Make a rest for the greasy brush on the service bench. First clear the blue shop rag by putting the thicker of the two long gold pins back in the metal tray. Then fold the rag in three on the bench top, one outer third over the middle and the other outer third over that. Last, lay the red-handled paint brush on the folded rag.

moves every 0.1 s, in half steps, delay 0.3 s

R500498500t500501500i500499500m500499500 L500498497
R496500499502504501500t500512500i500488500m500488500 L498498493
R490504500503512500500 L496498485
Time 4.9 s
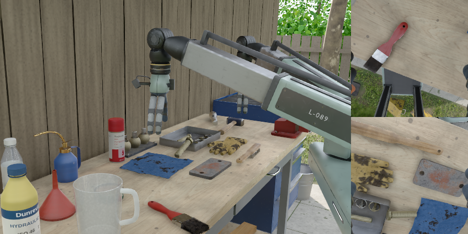C513 R571576624500600500483500401126t500425646i512574647m488574647e584524605 L493569524500600500517500599126t500575645i512426647m488426647e513516512

R479510502507526500500t500510499i500490499m500490499 L492498467
R466516505513540499500t500507499i500490499m500490499 L488500445
R452522507518556503500t500506500i500489500m500489500 L484500424
R441528509522570504500t500506500i500488500m500488500 L480500409
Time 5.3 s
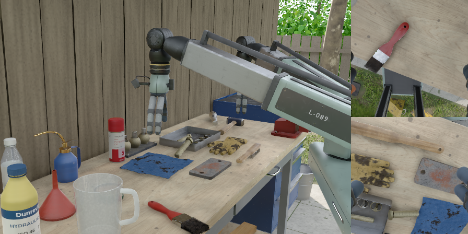C513 R570576624500600501479501402109t500436646i512562647m488562647e584524605 L492569523500600500517500599126t500575645i512426647m488426647e513516512

R435532512524578508500t500506500i500488500m500488500 L479498400
R432534512526580509500t500507500i500488500m500488500 L477498396
R432534512526580512500t500508500i500488500m500488500 L475500395
R432536512525580516500t500509500i500488500m500488500 L475500395
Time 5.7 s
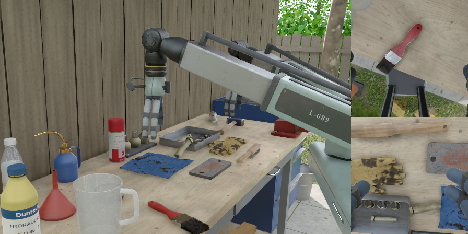C513 R562580626501599511449510415089t500444646i512550647m488550647e578527602 L489570511500600500517500599126t500575645i512426647m488426647e511517502

R432536512527580520500t500509500i500490500m500490500 L476500394
R432536512528580523500t500509500i500495500m500495500 L476500394
R432534512527578524500t500509500i500496500m500496500 L478500395
R432534512527578527500t500511500 L477500396
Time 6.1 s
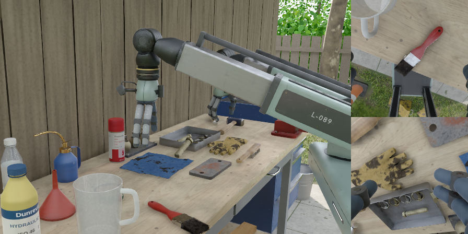C513 R550587629503597525415515449065t500453646i512535647m488535647e568533597 L485570493500600500517500599126t500575645i512426647m488426647e508517487

R432536512528576530500t500503499i500496499m500496499 L477500396
R432536512528574533500t500510498i500490498m500490498 L475500395
R432538512528568533500t500504500i500498500m500498500 L476500394
R432542512526562532500t500511498i500494499m500494499 L476498394
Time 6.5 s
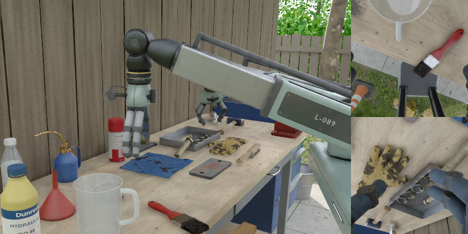C513 R539593631504592539400507495049t500465646i512531647m488531647e557540593 L481570476500600500517500599126t500575645i512426647m488426647e505517472

R431552514520548527500t500499501i500505501m500505501 L477498396
R429562515513534519500 L477498396
R432566515508520513500 L477500402
R438566514 L480500409
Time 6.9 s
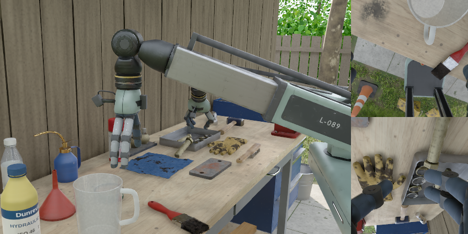C513 R527600634506586551406487533035t500473644i512525646m488525646e546548590 L477570458500600500517500599126t500575645i512426647m488426647e501517458

R450554511 L484500427
R462542507 L489498447
R478524503500500500500 L495498469
L498498486
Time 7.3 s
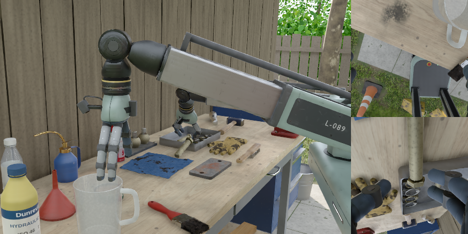C513 R516611636506584554412479543044t500469645i512530646m488530646e535558591 L473570441500600500517500599126t500575645i512426647m488426647e497517444

hold
hold
hold
hold
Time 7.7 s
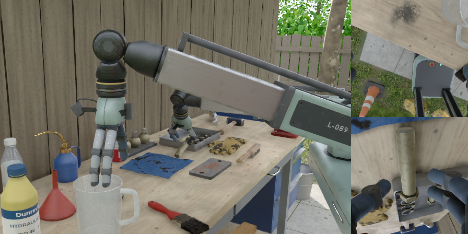C513 R512615637506584554412479543044t500469645i512530646m488530646e530563592 L472570436500600500517500599126t500575645i512426647m488426647e496517438

hold
R502496501
L500496500
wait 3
R500502503
R502510507
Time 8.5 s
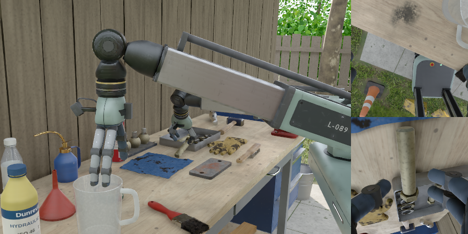C513 R512615637506584554412479543044t500469645i512530646m488530646e530563592 L472570436500600500517500599126t500575645i512426647m488426647e496517438

R505522516
R506534522
R507540528
R507542528
R507534525
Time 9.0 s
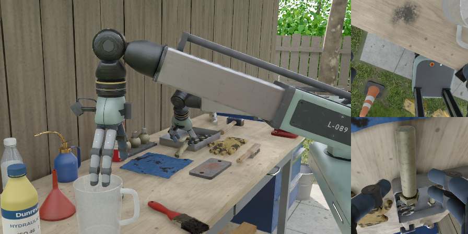C513 R512617639506584554412479543044t500469645i512530646m488530646e530565593 L472570436500600500517500599126t500575645i512426647m488426647e496517438

R505524516
R503512510
R500504503
hold
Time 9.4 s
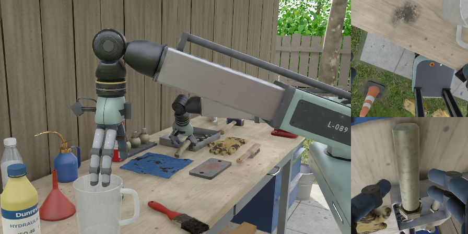C513 R513624643506584554412479543044t500469645i512530646m488530646e531570597 L472570436500600500517500599126t500575645i512426647m488426647e496517438

Rt500505500i500495500m500495500
hold
Rt500505500i500495500m500495500
Rt500505500i500495500m500495500
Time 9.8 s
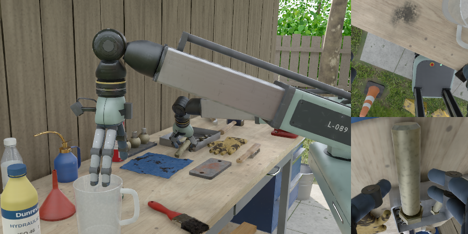C513 R514625644506584554412479543044t500469645i512530646m488530646e531572598 L472570436500600500517500599126t500575645i512426647m488426647e496517438

Rt500505500i500495500m500495500
Rt500505500i500495500m500495500
Rt500505500i500495500m500495500
Rt500505500i500495500m500495500
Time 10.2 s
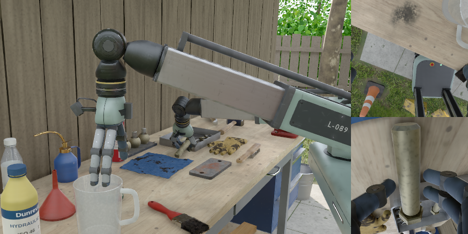C513 R514625644506584554412479543031t500476645i512523646m488523646e531572598 L472570436500600500517500599126t500575645i512426647m488426647e496517438

Rt500505500i500495500m500495500
Rt500504499i500497499m500497499
Rt500512495i500491497m500491497
Rt500520491i500485494m500485494
Rt500522489i500484493m500483493
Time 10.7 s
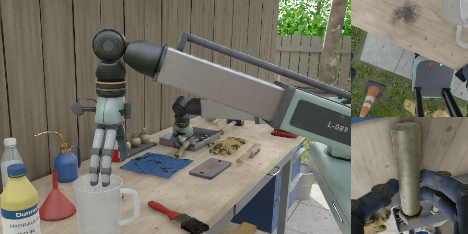C513 R513625644506584554412479543021t500480646i512518647m488519647e531572598 L472570436500600500517500599126t500575645i512426647m488426647e496517438

Rt500522490i500483493m500482493
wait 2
R500490500
R502480501499500502500
R503464510496498502500 L503498500
R506450522492496504500
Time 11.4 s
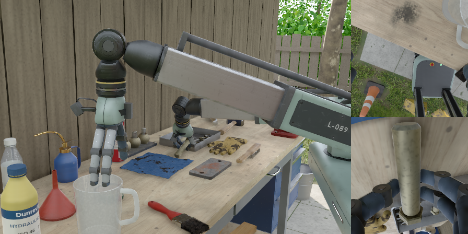C513 R514626644506584554412479543018t500482645i512517646m488518646e531572598 L472570436500600500517500599126t500575645i512426647m488426647e496517438

R509444546485494507500
R514444569480490510500
R516456593475488514500
R520470609474488516500
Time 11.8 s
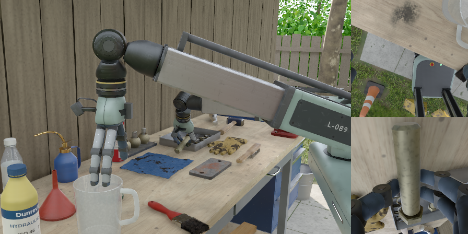C513 R514620646504586552412479543018t500482645i512517646m488518646e532568600 L472570436500600500517500599126t500575645i512426647m488426647e496517438

R520488616475488514500
R519500613478490513500
R516512596483492510500
R513520574487494508500
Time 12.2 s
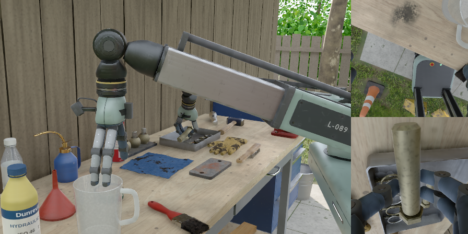C513 R516615661495592539411478540018t500482645i512517646m488518646e537559618 L472570436500600500517500599126t500575645i512426647m488426647e496517438

R509522546
R507518525
hold
R503502502
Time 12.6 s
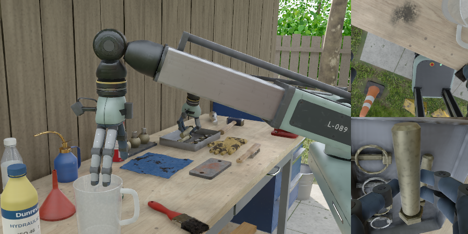C513 R518618677488595528410477538018t500482645i512517646m488518646e542559639 L472570436500600500517500599126t500575645i512426647m488426647e496517438

hold
hold
hold
R500494497
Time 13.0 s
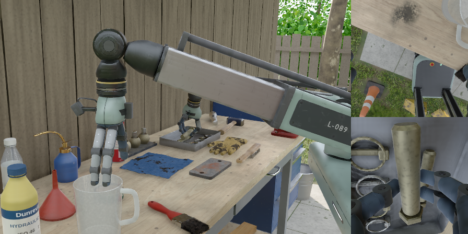C513 R519620679488595528410477538018t500482645i512517646m488518646e543561643 L472570436500600500517500599126t500575645i512426647m488426647e496517438

hold
R498494496
R498492496
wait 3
R501504498
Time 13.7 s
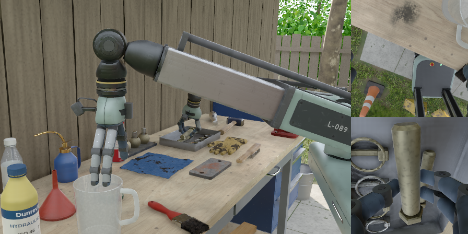C513 R519620679488595528410477538018t500482645i512517646m488518646e543561643 L472570436500600500517500599126t500575645i512426647m488426647e496517438

R501514498
R501526498
R501534498
R501532498
